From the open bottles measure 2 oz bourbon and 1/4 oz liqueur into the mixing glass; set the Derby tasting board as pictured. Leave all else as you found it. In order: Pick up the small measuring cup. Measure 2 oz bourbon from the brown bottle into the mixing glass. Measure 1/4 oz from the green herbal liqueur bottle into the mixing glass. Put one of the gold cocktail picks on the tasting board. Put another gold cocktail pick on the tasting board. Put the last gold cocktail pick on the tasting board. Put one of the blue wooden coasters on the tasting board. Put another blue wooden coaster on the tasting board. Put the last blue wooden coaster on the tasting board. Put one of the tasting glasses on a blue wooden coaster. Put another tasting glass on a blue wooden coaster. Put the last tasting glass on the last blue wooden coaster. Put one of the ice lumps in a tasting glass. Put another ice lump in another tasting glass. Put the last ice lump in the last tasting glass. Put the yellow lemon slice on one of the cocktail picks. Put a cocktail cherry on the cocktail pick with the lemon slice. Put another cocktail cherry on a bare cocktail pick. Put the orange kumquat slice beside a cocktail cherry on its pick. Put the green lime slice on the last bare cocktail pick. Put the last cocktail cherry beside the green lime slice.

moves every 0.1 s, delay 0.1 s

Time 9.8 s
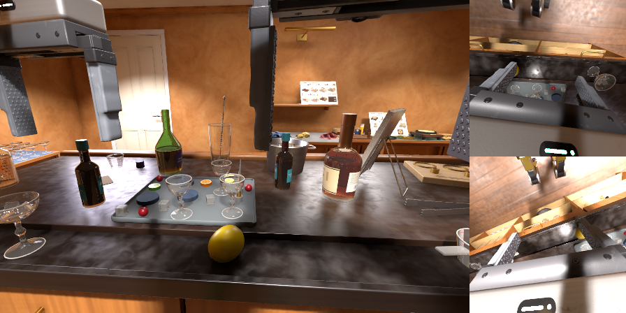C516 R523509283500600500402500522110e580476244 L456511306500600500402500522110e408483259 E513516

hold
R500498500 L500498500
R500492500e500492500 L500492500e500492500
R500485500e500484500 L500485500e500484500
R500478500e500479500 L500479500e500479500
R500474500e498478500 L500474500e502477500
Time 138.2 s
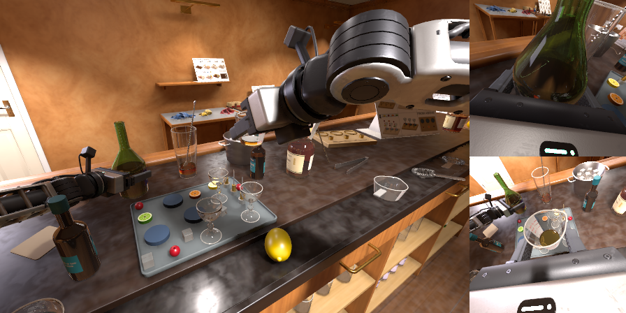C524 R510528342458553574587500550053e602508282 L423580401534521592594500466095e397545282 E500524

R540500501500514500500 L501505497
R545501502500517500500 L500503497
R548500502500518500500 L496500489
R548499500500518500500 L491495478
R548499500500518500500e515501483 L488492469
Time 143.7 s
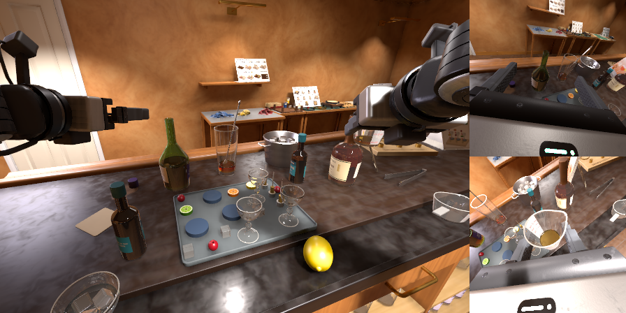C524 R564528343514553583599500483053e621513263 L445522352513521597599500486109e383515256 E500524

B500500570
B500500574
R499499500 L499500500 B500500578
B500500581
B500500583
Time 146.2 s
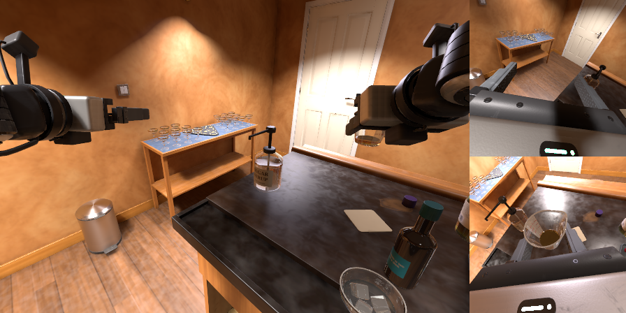C524 R564528343514553584599500483053e620513265 L445522352513521597599500486109e382515254 E500524

R499500500
hold
hold
R503500500500501500500
R515502498500505500500
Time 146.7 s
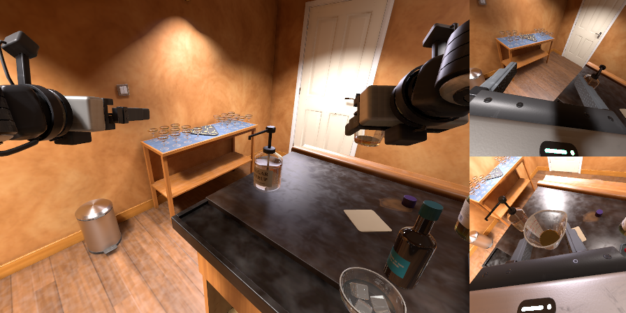C524 R564528343514553584599500483053e620513265 L446522352513521597599500486109e382515254 E500524

R530504496500510500500
R543506495500515500500
R552506494500518500500
R555507493500519500500
R555507492500519500500
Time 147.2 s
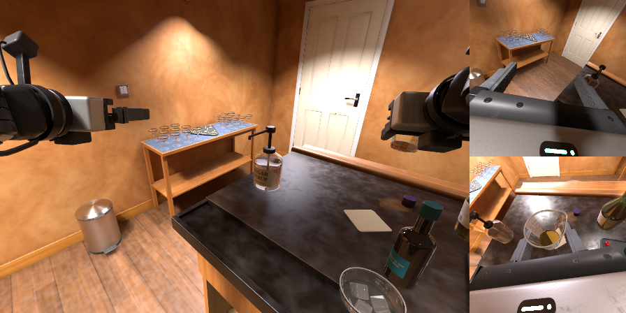C524 R584531341533553578592501461053e624518260 L446522352513521597599500486109e382515254 E500524

R555507492500519499500e509509484
R555507492500519499500
R554506491500519500500
R554507491500519500500
R554507491500519500500
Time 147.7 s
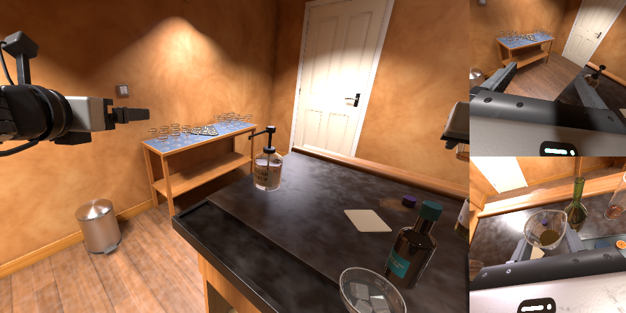C524 R613535337557553562573500432053e629524252 L445522352513521597599500486109e382515254 E500524

R554507491500519500500
R553507491500519500500
R553507491500519499500
R553507490500519499500
R552506490500519500500e500499499
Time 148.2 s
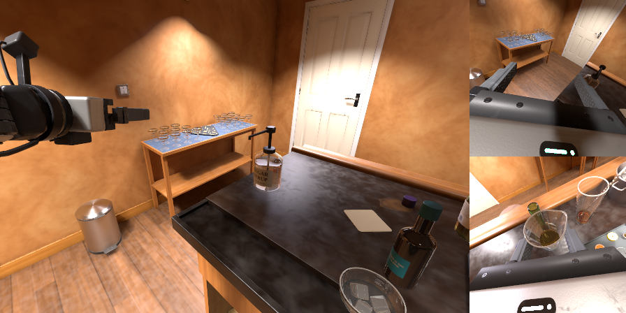C524 R642539332576553538545500411053e631528248 L445522352513521597599500486109e382515254 E500524

R551506490500519500500
R550505491500518499500
R543506492500515499500
R534505494500512500500
R519502497500507500500
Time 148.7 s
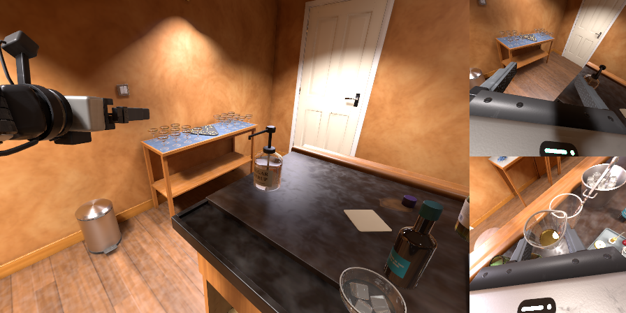C524 R668542327584553512515500401053e630528250 L445522352513521597599500486109e382515254 E500524

hold
hold
hold
R512501501500501500500
R525503503500503500500
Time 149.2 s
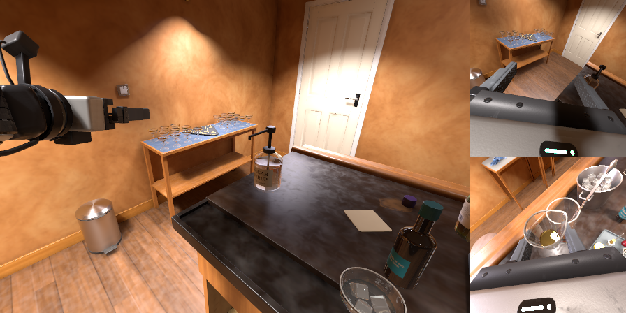C524 R672542327584553509510500401053e630528251 L445522352513521597599500486109e382515254 E500524

R533504504501504500500
R534503504502505500500
R531502504506506502500
R524501505510507503500
R514499506514506504500
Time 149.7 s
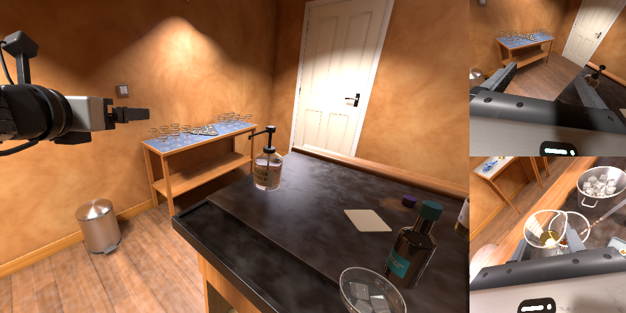C524 R688544329583555504501506400053e628527257 L446522352513521597599500486109e382515254 E500524

R505498506516506505500e498496500
R501498504517506506500
R500498504517506506500
R501499503517505505500
R502499503517505504500
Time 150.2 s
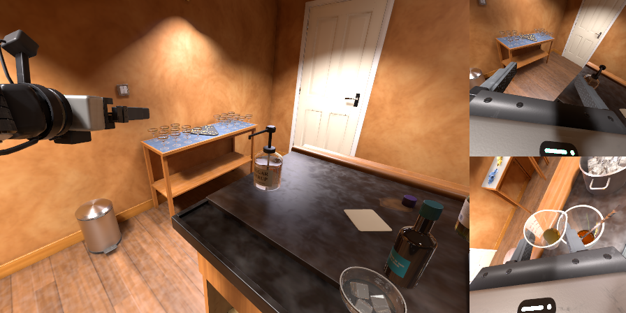C524 R691543331579561512488534407053e627526258 L445522352513521597599500486109e382515254 E500524

R502499503518505504500
R501499503518505504500
R501498502518505504500
R501497501517505503500
R502495500517504503500
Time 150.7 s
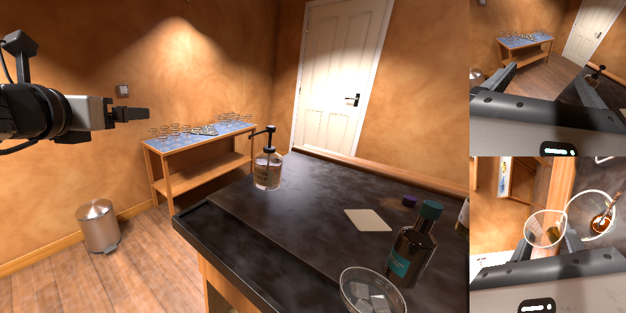C524 R691542333576561524476561424053e629528253 L445522352513521597599500486109e382515254 E500524

R502494501517504503500
R502493501517504502500
R502494500517504502500
R501494499516503502500
R501495499514502501500
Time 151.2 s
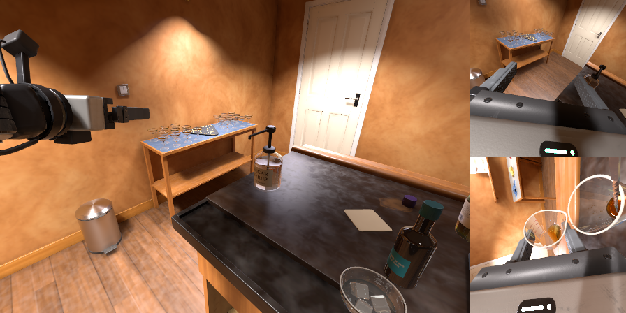C524 R693539333575554537468579449053e631531247 L446522352513521597599500486109e382515254 E500524

R501495499513501501500
R501495499513501501500
R501495498513502501500
R500496499513502501500
R500497499514501501500
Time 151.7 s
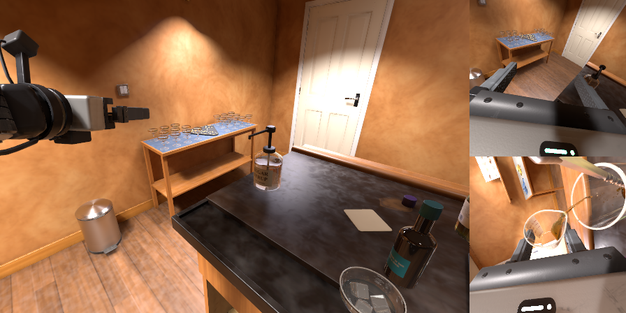C524 R693536332576546547465589471053e633534241 L445522352513521597599500486109e382515254 E500524

R501497498513501501500
R501499497513501501500
R501501497513500500500
R500503498513500500500
R500503497513500501500
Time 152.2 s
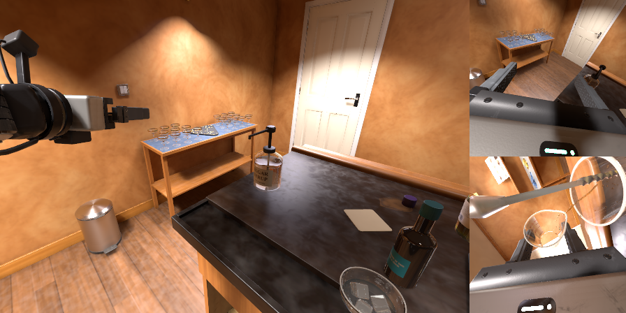C524 R693536331576534556463593494053e634537234 L445522352513521597599500486109e382515254 E500524

R500503497513500501500
R500503497513500501500
R500503497513500501500
R501502497512500500500
R500501499508500500500
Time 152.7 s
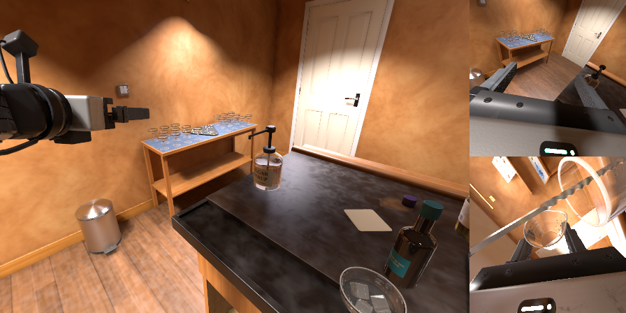C524 R693537329575521562461591516053e634540227 L445522352513521597599500486109e382515254 E500524

hold
hold
hold
hold
R500498501493500499500
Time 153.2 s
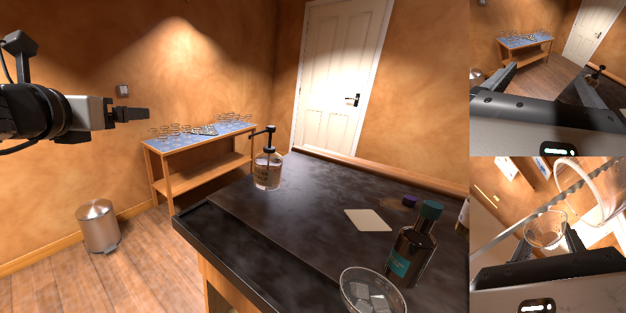C524 R693538329575518563461590521053e634541226 L445522352513521597599500486109e382515254 E500524

R500497503486500499500
R500496504482500499500
R500496504481500499500
R500497503480500499500
R499499503480500499500
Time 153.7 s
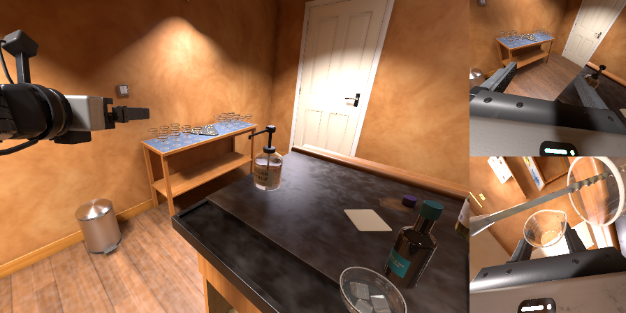C524 R693536331576533556463593495053e634538232 L445522352513521597599500486109e382515254 E500524

R499501503481499499500
R499503503481498499500
R500505502481498499500e496489517
R499506502481498498500e497489517
R499506501481498498500e496490516
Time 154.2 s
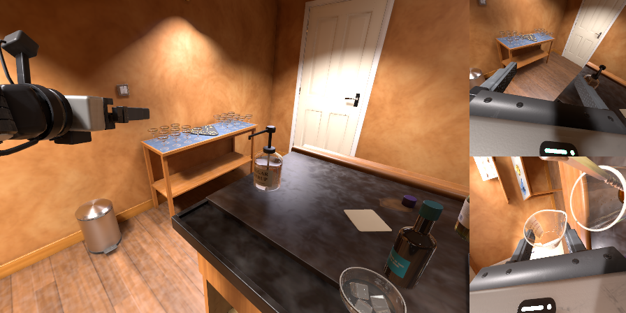C524 R693538332575549543466586462053e633534242 L446522352513521597599500486109e382515254 E500524

R499508501481497498500
R499506501482497498500
R498507500481496498500
R498506499481496497500
R498505499482496497500
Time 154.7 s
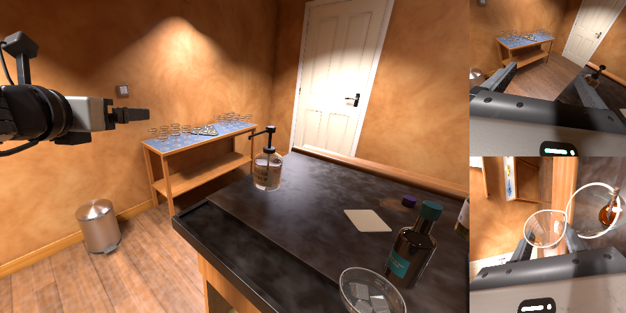C524 R692541332575559529473568432053e631530250 L445522352513521597599500486109e382515254 E500524

R498504499482495497500
R498503498482495496500
R498502498482495496500
R497501497482495496500
R494501497482494495500
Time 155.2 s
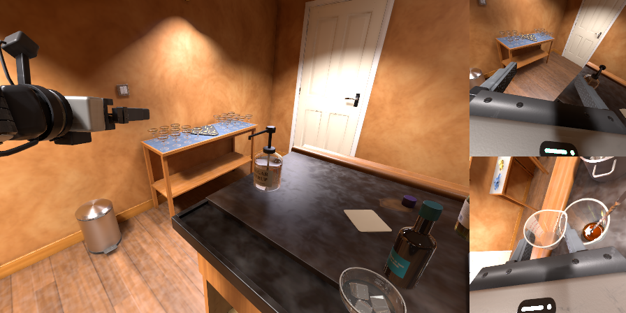C524 R691543332577561515484543411053e628528256 L445522352513521597599500486109e382515254 E500524

R492501496482494495500
R489501496483494495500
R485500496483494494500
R483495496483493494500e500496497
R482487498485492495500
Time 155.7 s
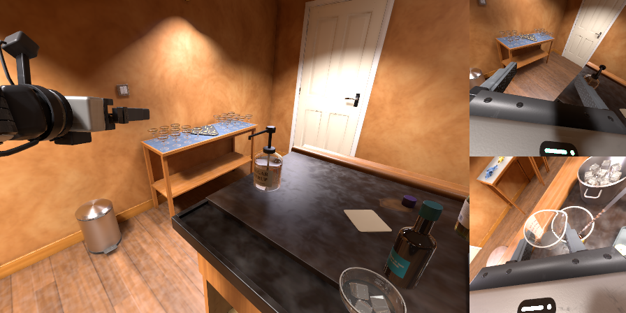C524 R685543329583556505497513401053e628527257 L445522352513521597599500486109e382515254 E500524

R482472503490490496500
R482461508495488498500
R480462514498485499500
R477471520500483500500
R476484524500481500500
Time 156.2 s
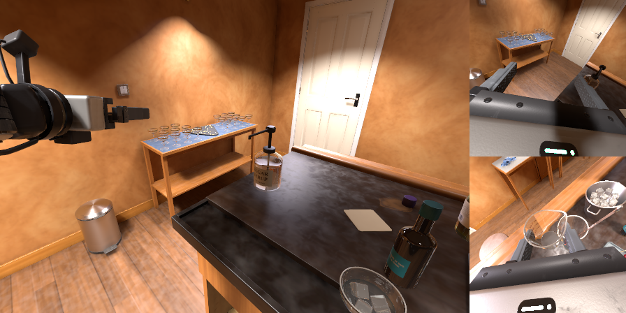C524 R675527333583553517520500402053e627523256 L445522352513521597599500486109e382515254 E500524

R477493524500482500500
R486498515500489500500
hold
hold
hold
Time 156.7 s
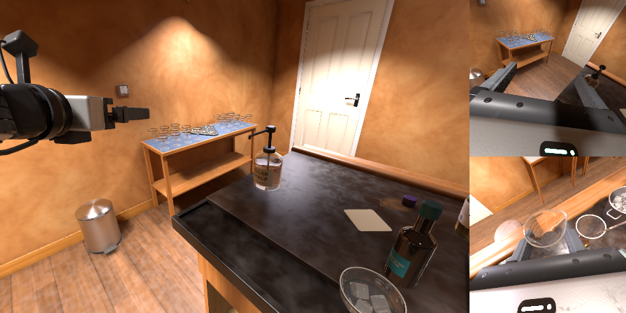C524 R667524341578553534540500408053e627522256 L446522352513521597599500486109e382515254 E500524

hold
R490501511500492500500
R479501522500484500500
R474501527500481500500
R474501527501481500500e500498500
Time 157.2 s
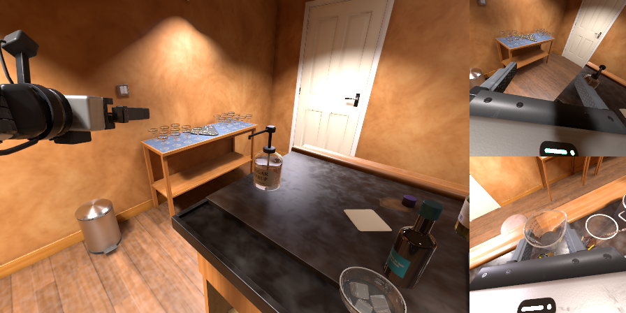C524 R662525347572553545553500415053e627522256 L445522352513521597599500486109e382515254 E500524

R473501526501481500500
R474501525500481500500
R473501526500481500500
R473501526500481500500
R473501525500481500500
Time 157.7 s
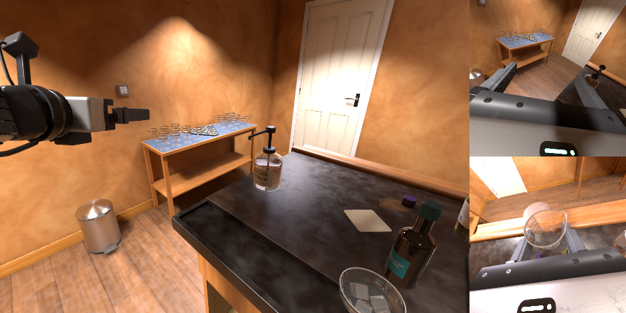C524 R647526361553553567579500438053e627522257 L446522352513521597599500486109e382515254 E500524

R473502525500481500500
R473503525500481500500
R472506525500481500500
R471511526500481501500
R470517527501481501500
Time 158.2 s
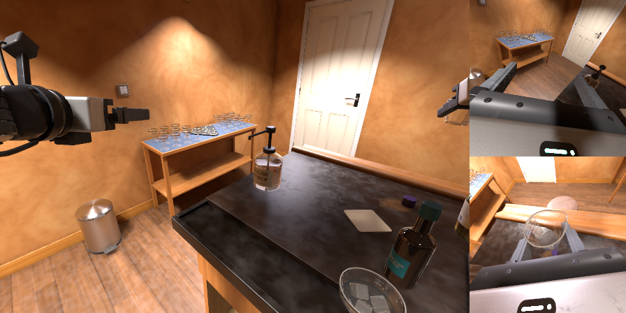C524 R633528374527553580595499469053e625522262 L445522352513521597599500486109e382515254 E500524

R471526527501483500500e494505513
R473536525500486500500e493506515
R478544521500490500500
R483549517500494500500
R488552513
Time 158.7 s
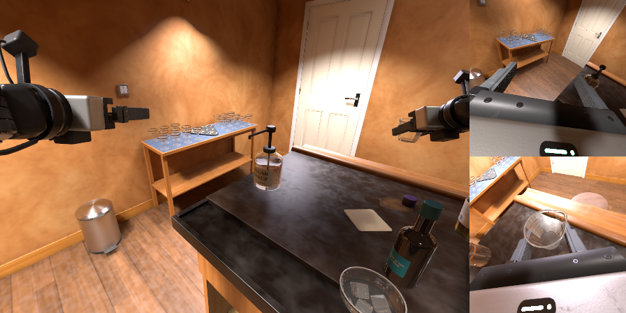C524 R619545387505553585600500494053e621526269 L445522352513521597599500486109e382515254 E500524

R490553511
R491553509
R494553507
R496552504e495515508
R498549502e496513507
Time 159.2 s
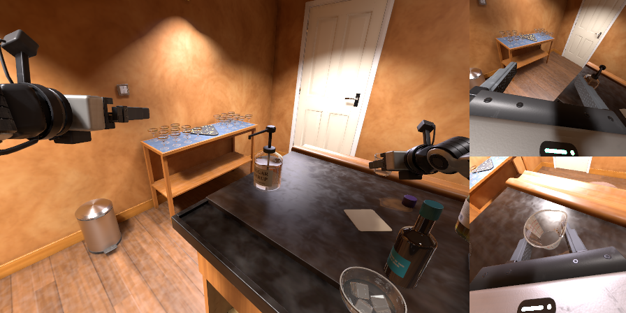C524 R614574392504553585600500495053e619535274 L446522352513521597599500486109e382515254 E500524

R500540500
R500531499
R500520500
R500512500
R500506500
